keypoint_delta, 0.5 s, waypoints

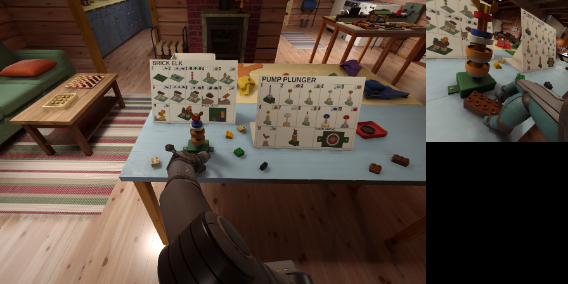R -61 540 482, -29 86 41, 81 0 58, 27, tips 13 18 104, 20 58 106, 6 58 105. Base. Head -5 42. Camera 1344, 0 67 74, 100 0 0

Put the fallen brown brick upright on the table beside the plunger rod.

R500507500512501508488501491t501506499i500497499m500498499 B500500500 E500500
